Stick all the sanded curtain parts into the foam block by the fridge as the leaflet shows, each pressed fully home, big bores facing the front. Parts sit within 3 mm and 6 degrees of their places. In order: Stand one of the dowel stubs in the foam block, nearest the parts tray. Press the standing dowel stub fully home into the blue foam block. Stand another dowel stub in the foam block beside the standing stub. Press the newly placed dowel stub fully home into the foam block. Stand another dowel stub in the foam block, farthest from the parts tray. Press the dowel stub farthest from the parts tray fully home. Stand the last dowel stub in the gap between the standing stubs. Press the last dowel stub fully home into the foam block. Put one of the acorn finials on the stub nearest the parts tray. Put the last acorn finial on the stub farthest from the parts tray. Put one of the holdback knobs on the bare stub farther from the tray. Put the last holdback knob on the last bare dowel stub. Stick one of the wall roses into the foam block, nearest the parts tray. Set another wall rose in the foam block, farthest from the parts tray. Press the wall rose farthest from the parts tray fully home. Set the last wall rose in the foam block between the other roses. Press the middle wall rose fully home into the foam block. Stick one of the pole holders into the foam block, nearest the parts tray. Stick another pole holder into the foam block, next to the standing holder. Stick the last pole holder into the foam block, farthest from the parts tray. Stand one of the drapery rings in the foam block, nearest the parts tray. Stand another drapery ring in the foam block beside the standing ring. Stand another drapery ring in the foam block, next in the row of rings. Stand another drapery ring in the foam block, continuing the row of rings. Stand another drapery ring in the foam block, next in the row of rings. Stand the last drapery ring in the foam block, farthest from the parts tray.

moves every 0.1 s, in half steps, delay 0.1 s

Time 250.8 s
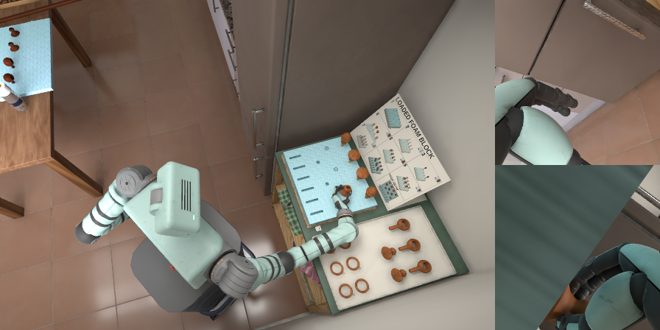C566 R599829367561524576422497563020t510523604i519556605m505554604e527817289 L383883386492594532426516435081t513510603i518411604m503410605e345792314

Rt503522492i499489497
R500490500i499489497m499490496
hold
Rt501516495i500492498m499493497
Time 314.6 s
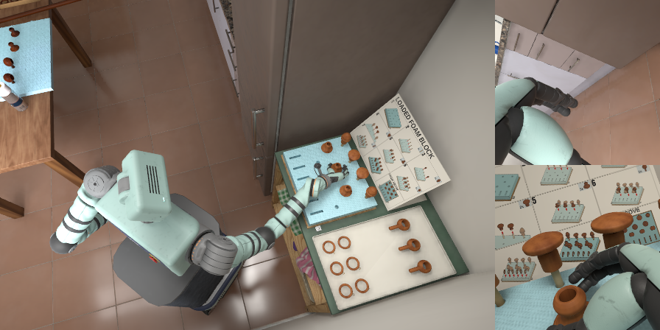C566 R593826395521550584597500475046t513510604i520569605m505569605e509815312 L349883382486594530438516423081t513510603i518411604m503410605e323792305

R500454500
R500460500e510494501
R500476500
hold
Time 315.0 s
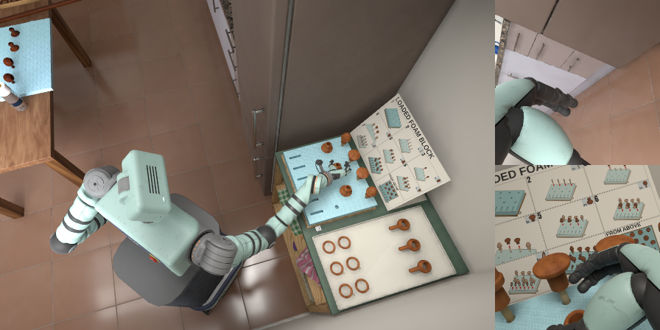C566 R593817394521550584597500475046t513510604i520569605m505569605e510814313 L349883382486594530438516423081t513510603i518411604m503410605e323792305

hold
R498496499
R499494498t500498500i500502500m500502500
R502484484495502503500t500492500i500508500m500508500
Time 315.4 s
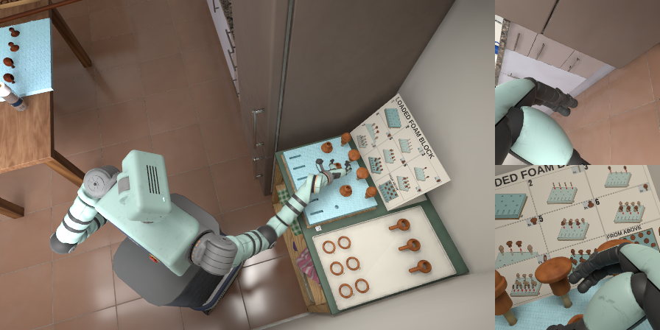C566 R593816394521550584597500475046t513510604i520569605m505569605e511814313 L349883382486594530438516423081t513510603i518411604m503410605e323792305

R506472469490504506500t500490500i500510500m500510500
R510468447483508510500
R514472425477512515500
R518478412474512518500
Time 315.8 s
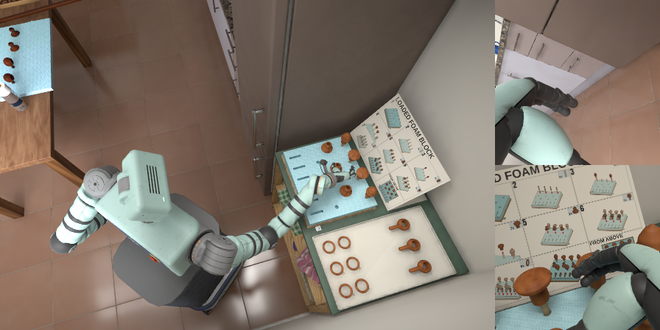C566 R595811385522559578596503471065t513501604i520578605m505578605e512814312 L349883382486594530438516423081t513510603i518411604m503410605e323792305

R521484408472514519500
R521488408472514519500
R521492408471514521500
R521492408473514522500e527480499
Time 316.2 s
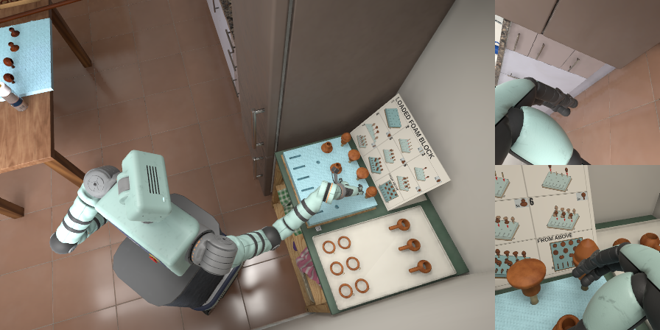C566 R599809364519576562591510460067t513500604i520579605m505579605e515812311 L349883382486594530438516423081t513510603i518411604m503410605e323792305

R519494406473514522500
R522496404473514524500
R521496406473514524500
R521496406475516524500
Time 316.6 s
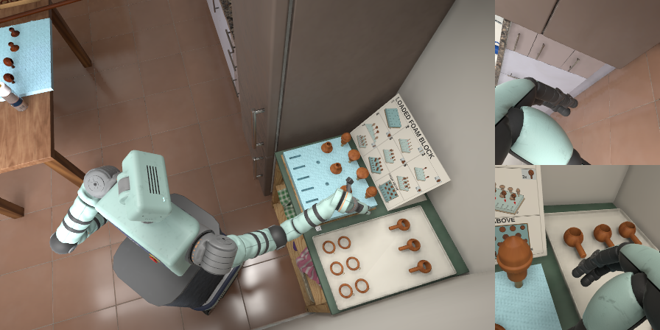C566 R604809343510589544584516448067t513500604i520579605m505579605e521807311 L349883382486594531438516423081t513510603i518411604m503410605e323792305

R521496406475516524500
R521498408477514525500
R521504408477514525500
R520510410479514525500
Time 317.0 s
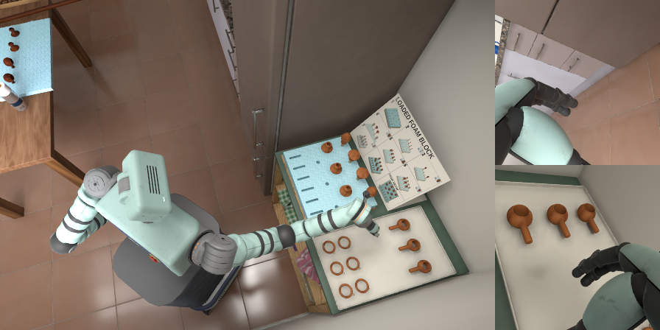C566 R608810322497596528574521436067t513500604i520579605m505579605e528800310 L349883382486594530438516423081t513510603i518411604m503410605e323792305

R519516414481512524500e537464464
R516518432484510521500e529472462
R511516451488508513500e519480474
R503508474494504507500
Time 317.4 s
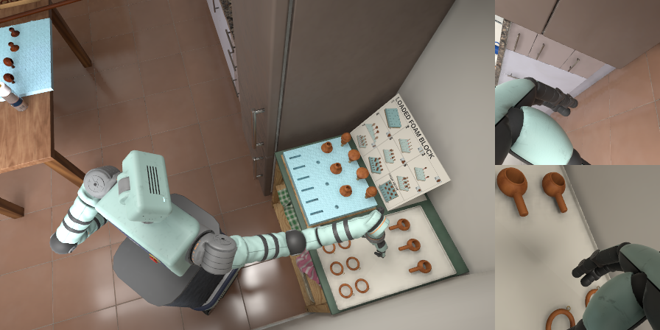C566 R612814305482597516564524428067t513500604i520579605m505579605e536792304 L349883382486594531438516423081t513510603i518411604m503410605e323792305

hold
R498496499
hold
hold
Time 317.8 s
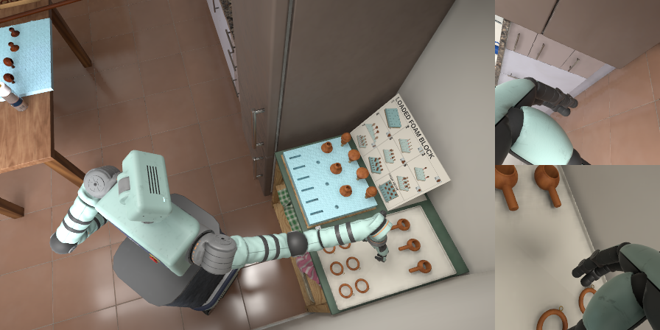C566 R613815302480597515563524427067t513500604i520579605m505579605e537791302 L349883382486594530438516423081t513510603i518411604m503410605e323792305

B505495500
B515487500
B525480500
B534473500
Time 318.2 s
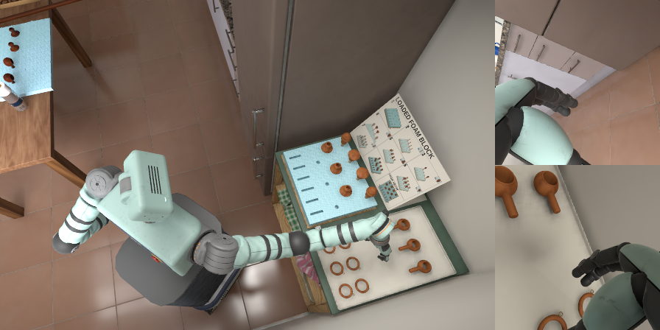C566 R616813303481597515564524427067t513500604i520579605m505579605e541791303 L354883383487594531438517423081t513510603i518411604m503410605e327792306

B541466500
B545463500
B546462500
B544463500
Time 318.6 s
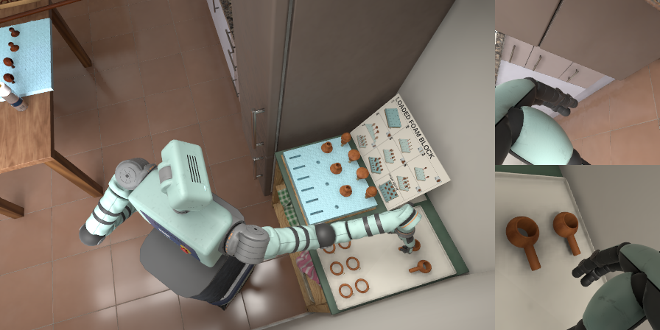C566 R641815311480597515563524427067t513500604i520579605m505579605e562791309 L378883391486594530438516423081t513510603i518411604m503410605e348792312

B541466499
B535471499
B527477500
B517486500
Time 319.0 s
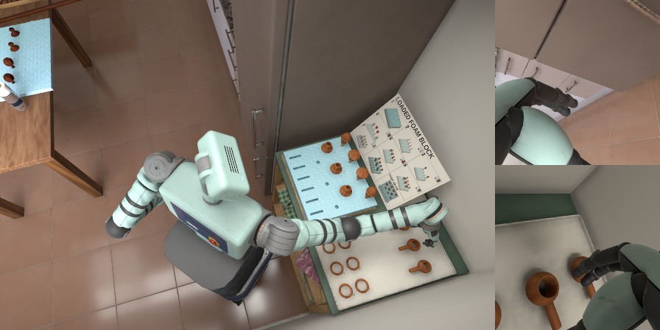C566 R663816317480597515563524426067t513500604i520579605m505579605e585791316 L400883397486594530438515423081t513510603i518411604m503410605e371792319

R490490497 B507494500
hold
hold
hold
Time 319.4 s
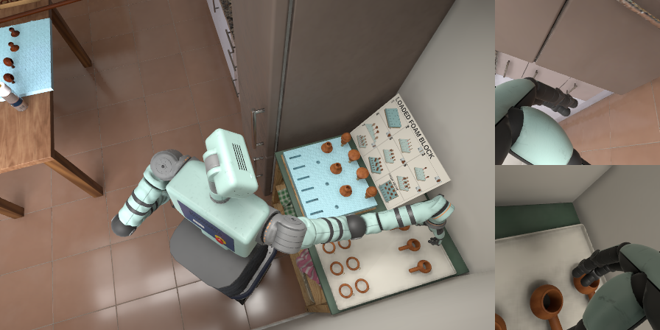C566 R666815317480597515563524426067t513500604i520579605m505579605e590792317 L403883398486594531438516423081t513510603i518411604m503410605e376792320

hold
hold
hold
hold
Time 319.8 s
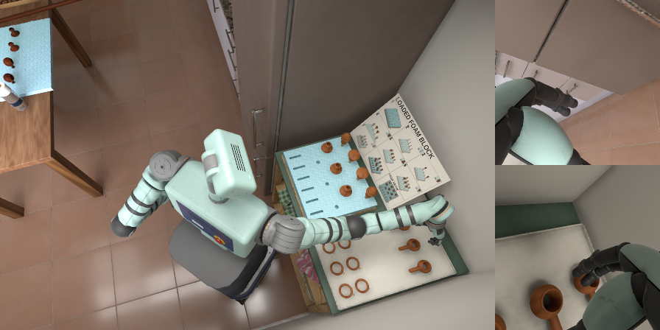C566 R666815317480597515563524426067t513500604i520579605m505579605e590791317 L403883398486594530438516423081t513510603i518411604m503410605e377792320

hold
hold
R502510484497502505500
R508526469493506511500
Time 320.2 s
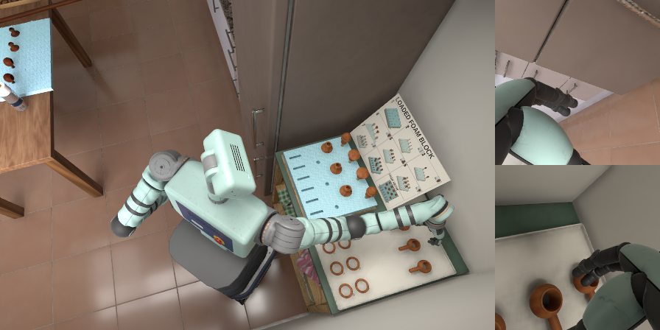C566 R666815317480597515563524426067t513500604i520579605m505579605e590791317 L403883398486594531438516423081t513510603i518411604m503410605e377792320

R510546463491506512500
R509560465491506512500
R504556476494504507500
R501544490498502501500
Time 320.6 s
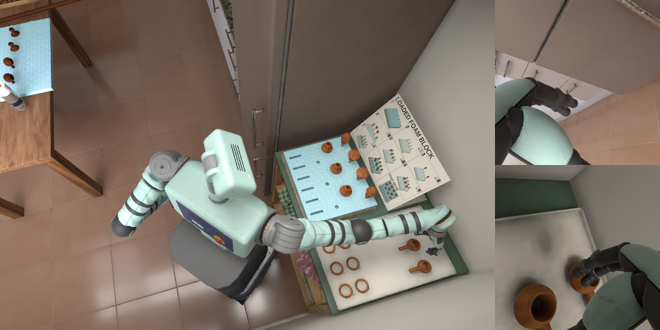C566 R668827309471595510557525422067t513500604i520579605m505579605e594787312 L403883398486594531438516423081t513510603i518411604m503410605e377792320

R499524498
hold
hold
R498496499500500500500
hold
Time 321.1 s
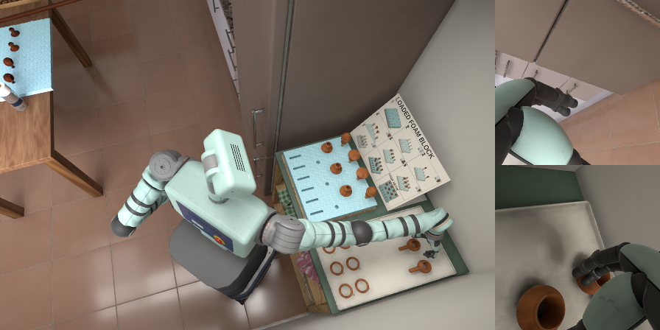C566 R668832308471595509557525421067t513500604i520579605m505579605e594787311 L403883398486594531438516423081t513510603i518411604m503410605e377792320

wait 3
R497494503
R499492504
R499494504
hold
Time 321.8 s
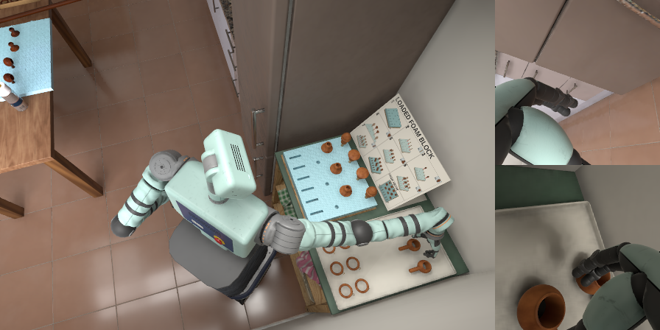C566 R668832309471595509557525421067t513500604i520579605m505579605e594786311 L403883398486594531438516423081t513510603i518411604m503410605e377792320

hold
R498496499
R498502499
R496514501
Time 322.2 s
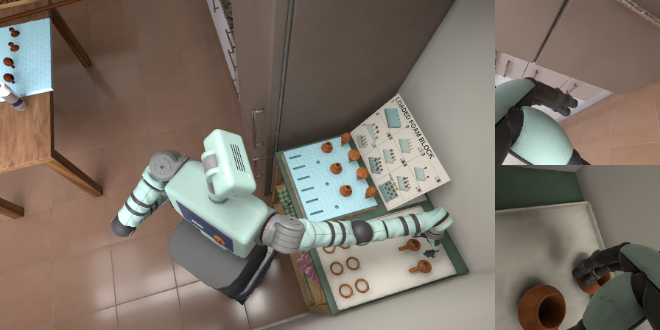C566 R668832309471595509557525421067t513500604i520579605m505579605e594786311 L403883398486594531438516423081t513510603i518411604m503410605e377792320

R495526505
R494530507500498500500
R494528507
R495522505
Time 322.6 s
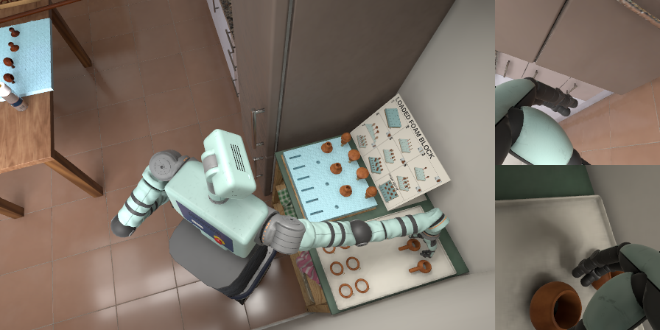C566 R668838310470595509557525422067t513500604i520579605m505579605e593787311 L403883398486594531438516423081t513510603i518411604m503410605e377792320

R495512503
hold
hold
hold
Rt500506500i500494500m500495500
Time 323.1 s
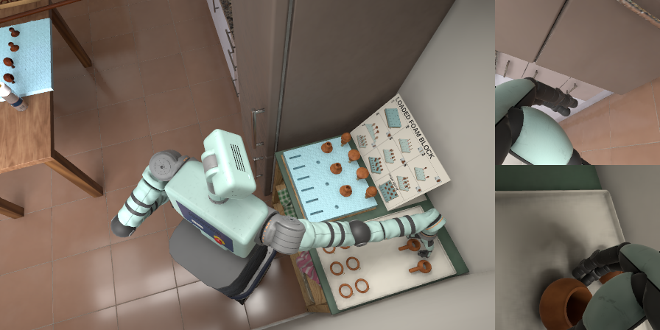C566 R667841310470595509557525422067t513500604i520579605m505579605e593788311 L403883398486594531438516423081t513510603i518411604m503410605e377792320

hold
Rt500506500i500494500m500495500
Rt500506500i500494500m500495500
Rt500505500i500494500m500495500
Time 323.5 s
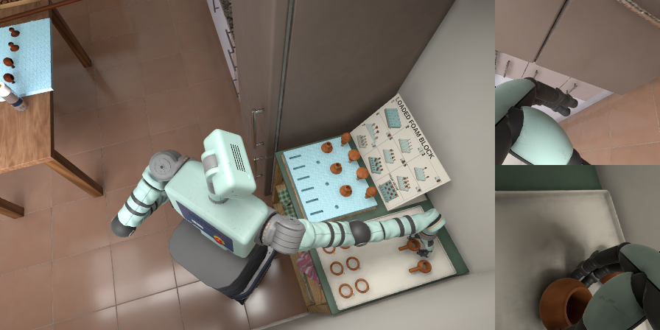C566 R667841310470595509557525422055t513506604i520572605m505574605e593788311 L403883398486594531438516423081t513510603i518411604m503410605e377792320

Rt500505500i500495500m500495500
Rt500505500i500495500m500495500
Rt500500501i499500500m500495500
Rt500504500i500499500m500499500
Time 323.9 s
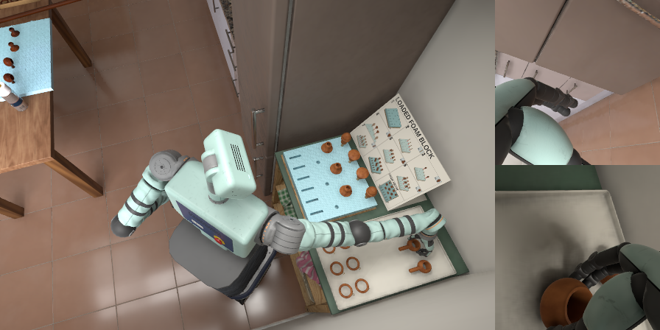C566 R667841310470595509557525422047t513509604i520568605m505568606e593788311 L403883398486594531438516423081t513510603i518411604m503410605e377792320

Rt501512499i500495500m500496499
Rt501520497i500492499m500493498
Rt501520497i499490499m500491498
R498492501t501521497i499489499m500490498
R498486501
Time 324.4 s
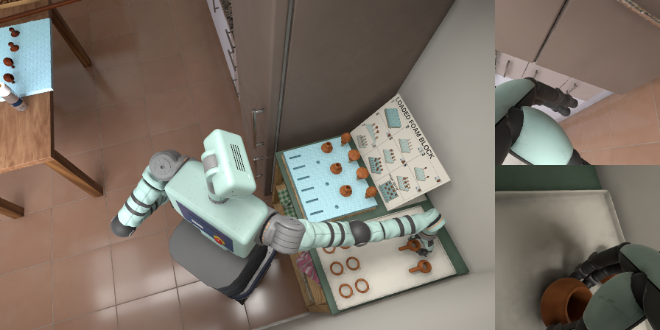C566 R667841310470595509557525422044t513511604i520567605m505568605e593788311 L403883398486594531438516423081t513510603i518411604m503410605e377792320

R498480499t501520496
R498476499
R498480499
hold
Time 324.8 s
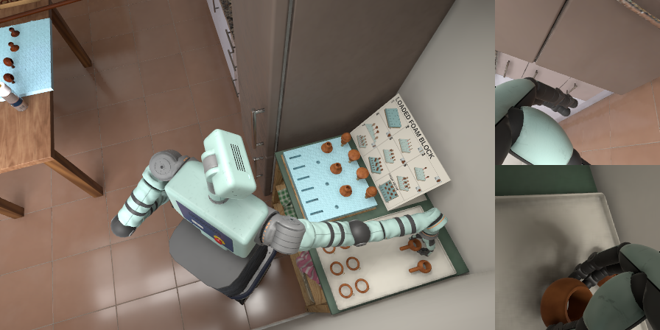C566 R667838310470595509557525422044t513511605i521567606m505568605e593789311 L403883398486594531438516423081t513510603i518411604m503410605e377792320

hold
hold
R498476501
R497452503501500496500
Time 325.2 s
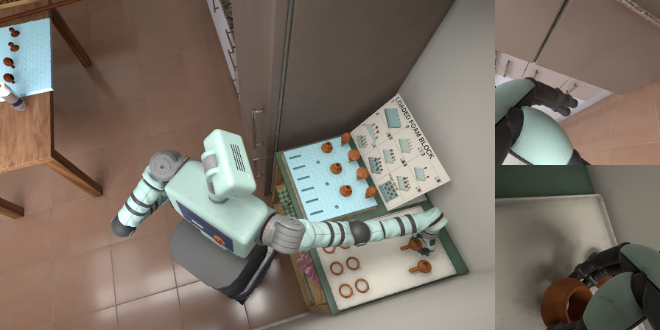C566 R667837310470595509557525422044t513511604i521567606m505568605e593789311 L403883398486594531438516423081t513510603i518411604m503410605e377792320

R492436508503500490500
R484428512504498485500
R482436512505498483500e478534506
R482454512505498483500
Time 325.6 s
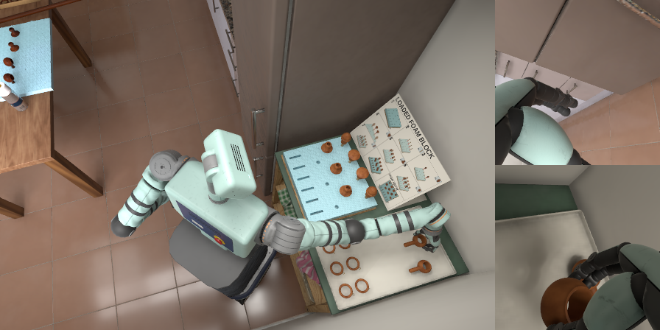C566 R666823312479597511560522423044t513511604i521567606m505568605e590793314 L403883398486594531438516423081t513510603i518411604m503410605e377792320

R488474507
R495490503501500498500
hold
hold
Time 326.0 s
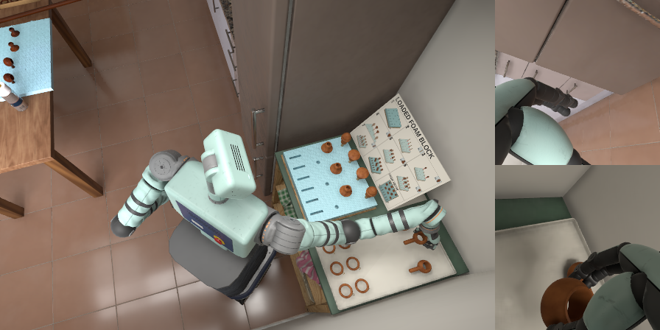C566 R664819313486598513562519424044t513511604i521567606m505568605e587798314 L403883398486594531438516423081t513510603i518411604m503410605e377792320

hold
R498496499 B500507497
B500518493
B499530489
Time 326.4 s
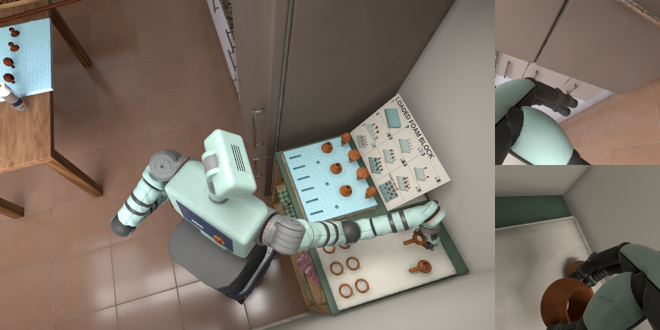C566 R663820313485598513561520423044t513511604i521567606m505568605e586797314 L402882399486594531437516424081t513510603i518411604m503410605e376792321

B499541485
B500550481
B500557478
B499561477
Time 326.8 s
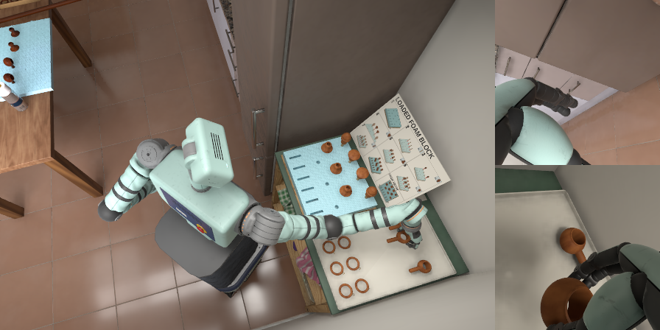C566 R645819315486598514557519420044t513511604i521567606m505568605e571798320 L389883414488594531434516427081t513510603i518411604m503410605e361792336

Rt502520496i498489498 B499562476
B500559477
B500555479
B499548482
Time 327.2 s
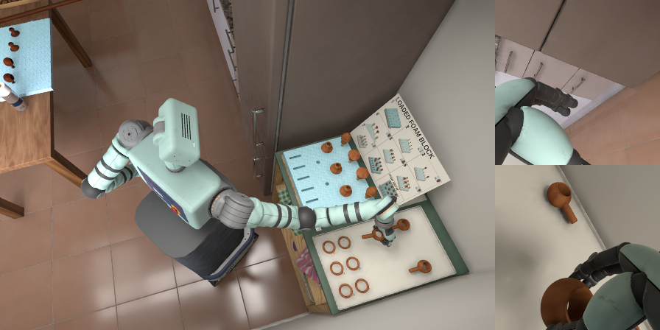C566 R621818317487598515551519416044t513511604i520567605m505568605e548797327 L374883435490594532429516432081t513510603i518411604m503410605e340792358

B499538485
B500527490
B500515495
hold
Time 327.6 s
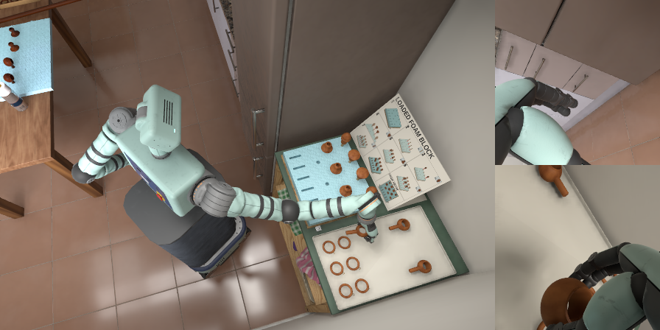C566 R608818321488598515548519414044t513511604i520567605m505568605e534797333 L365883447492594532426516435081t513510603i518411604m503410605e327792374

hold
hold
hold
hold
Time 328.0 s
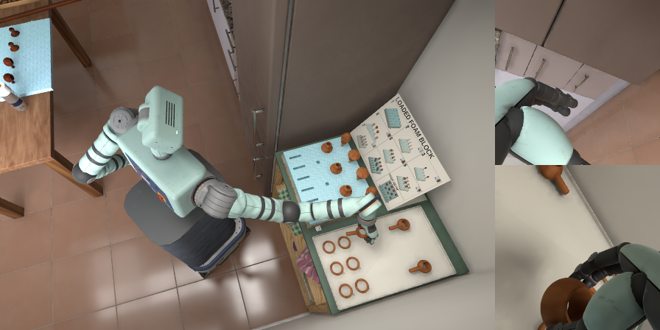C566 R609819319488598515548519414044t513511604i520567605m505568605e533798334 L366883447491594533426516435081t513510603i518411604m503410605e326792375

R487478515501498484500
R480468524505496470500
R475470530506496460500
R471476533506496452500
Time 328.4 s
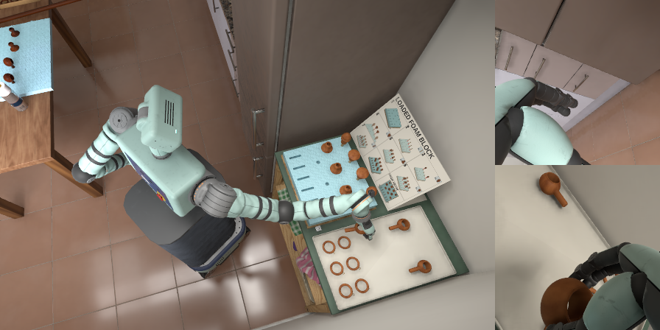C566 R606815323503598517552513416044t513511604i520567605m505568605e529803335 L366883447492594532426516435081t513510603i518411604m503410605e326792375

R466486537509494449500
R464494539511494449500e419564460
R464498537511494449500
R466502537511494449500
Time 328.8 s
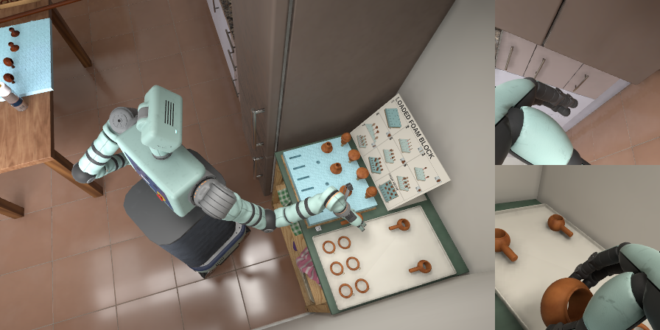C566 R601812332539589524557497418044t513511604i520567605m505568605e513817330 L366883447492594532426516435081t513510603i518411604m503410605e326792375

R468504537511494449500
R468504537513492449500
R468504539513492449500
R468504537513494449500
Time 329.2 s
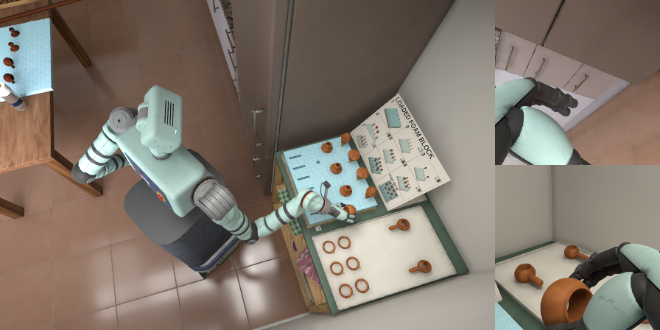C566 R595813340568566533557481420044t513511604i520567605m505568605e494826320 L365883447492594532426516435081t513510603i518411604m503410605e326792375

R468506537515494447500e428510473
R470508537515492449500e444504471
R479516530512492463500e466500475
R488520521506494476500e484498482
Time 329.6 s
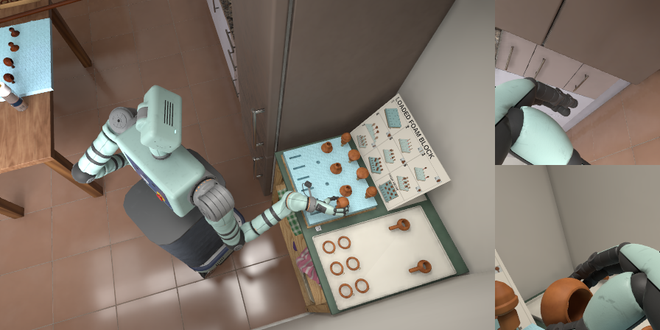C566 R589813348585533541551469420044t513511604i520567605m505568605e479828314 L365883447492594532426516435081t513510603i518411604m503410605e326792375

R495512512503496488500e493498489
Re498500496
hold
hold
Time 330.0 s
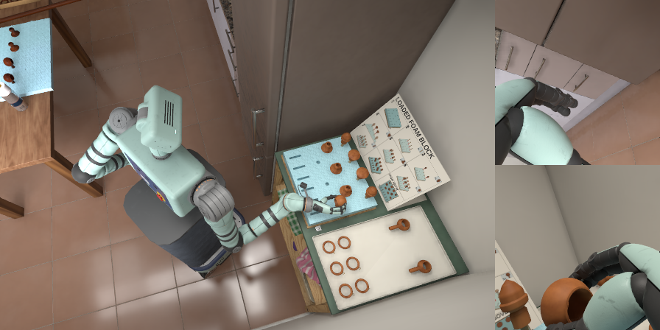C566 R588816350586526543550467420044t513511604i520567605m505568605e477828312 L365883447492594532426516435081t513510603i518411604m503410605e326792375

hold
hold
R500500500t500520497
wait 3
R502506502498502498500
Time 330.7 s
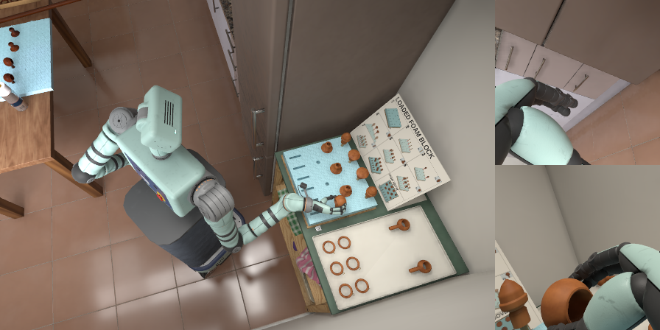C566 R588816350586526543550467420044t512511604i520567605m505568605e477828312 L365883447492594532426516435081t513510603i518411604m503410605e326792375

R504514502498504498500
R502512500
R502508500498502500500
R500506500
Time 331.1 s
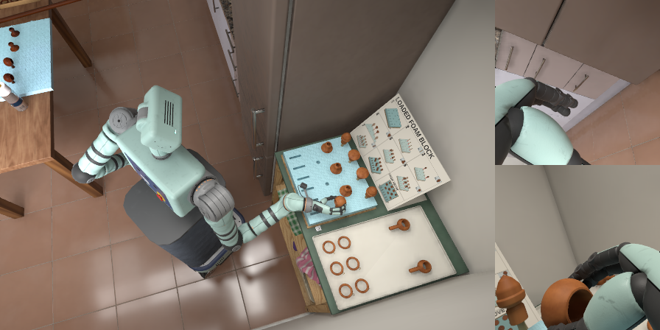C566 R588818350587525542548466419044t512511604i520566605m505568605e477829313 L365883447492594532426516435081t513510603i518411604m503410605e326792375

R500504500500500500500
R500502500
hold
Rt502521497
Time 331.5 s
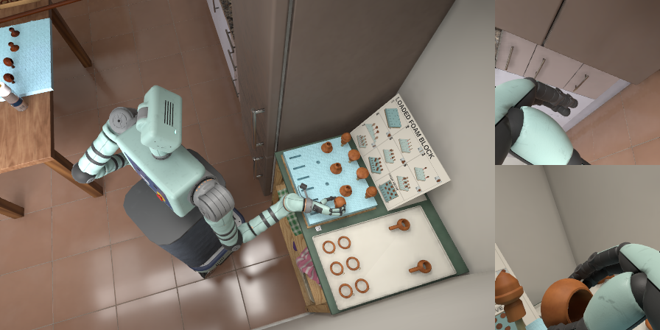C566 R588820350588525541548465419044t512511604i520566605m505568605e476829314 L365883447492594532426516435081t513510603i518411604m503410605e326792375

hold
Rt503525495i499488498m500488497
R500502500t504537488i498481496m500482494
R500508502t505540486i498479496m500480494
R500510502t504541485i498478495m500479493
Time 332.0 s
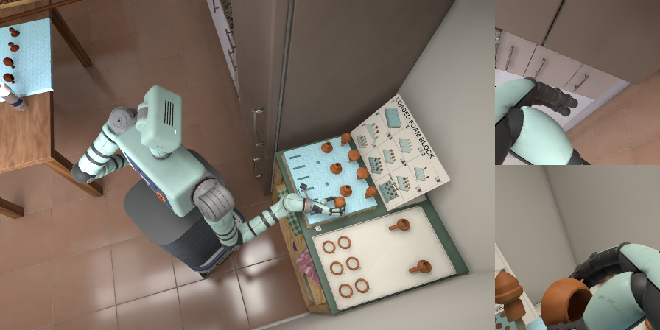C566 R588820349588525541548465419043t513511605i520566605m505567605e476829314 L365883447492594532426516435081t513510603i518411604m503410605e326792375

R502510502
R502508502i497477494m499478493
hold
hold
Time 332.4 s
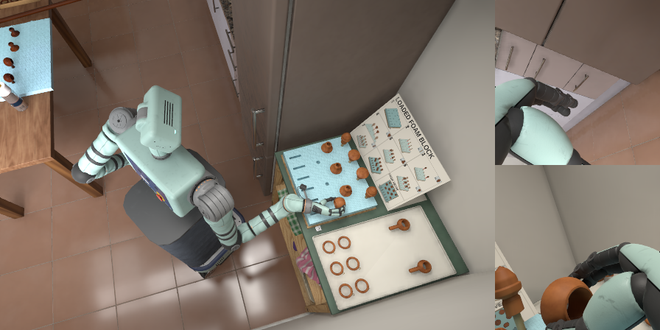C566 R588822350588525541548465419042t514512605i521567605m506568605e476829314 L365883447492594532426516435081t513510603i518411604m503410605e326792375

hold
R500500500500498500500
hold
R502504500500498500500
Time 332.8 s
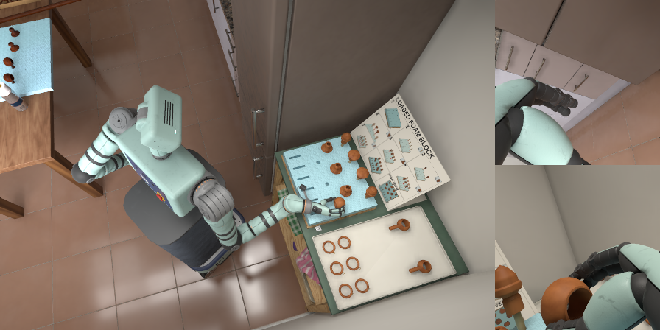C566 R588822350587525542549465420042t513512605i520567605m505568605e476829314 L365883447492594532426516435081t513510603i518411604m503410605e326792375

R502508502
R502510502e502498496
R504512504e504498496
R506514505
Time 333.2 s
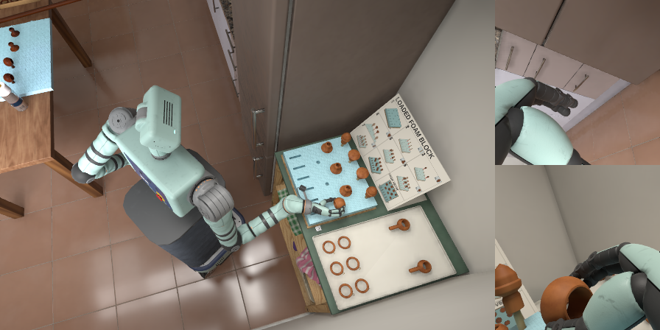C566 R588823349587525542549465420042t515513605i521567605m505568605e476828313 L365883447492594532426516435081t513510603i518411604m503410605e326792375

R506514505
R504510504
hold
Rt501539485i497476494
